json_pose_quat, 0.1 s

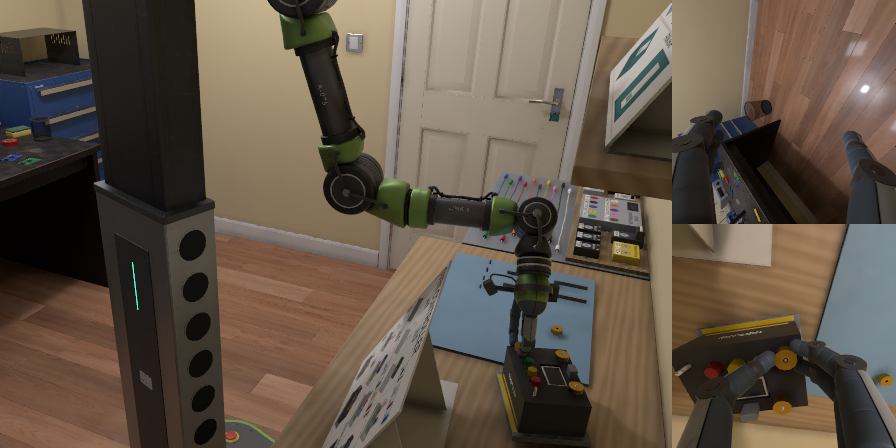R 218 -663 950, 0 0 -100, 83 56 0, 15, tips 0 -17 145, 12 15 146, -12 16 146. L 217 648 917, 54 41 -74, -62 -40 -67, 126, tips 0 75 145, 12 -74 147, -12 -74 147. Base. Camera -751 -1027 1620, 69 59 -41, 66 -75 3
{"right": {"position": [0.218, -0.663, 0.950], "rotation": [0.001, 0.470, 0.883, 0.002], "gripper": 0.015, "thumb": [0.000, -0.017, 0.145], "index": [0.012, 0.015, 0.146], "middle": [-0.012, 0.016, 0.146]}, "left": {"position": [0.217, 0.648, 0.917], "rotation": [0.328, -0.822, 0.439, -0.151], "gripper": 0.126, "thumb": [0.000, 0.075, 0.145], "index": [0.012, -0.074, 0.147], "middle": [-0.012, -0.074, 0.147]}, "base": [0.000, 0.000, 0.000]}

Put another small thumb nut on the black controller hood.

{"right": {"position": [0.218, -0.664, 0.950], "rotation": [-0.001, 0.689, 0.725, -0.002], "gripper": 0.000, "thumb": [0.000, -0.008, 0.141], "index": [0.012, 0.008, 0.144], "middle": [-0.012, 0.006, 0.143]}}
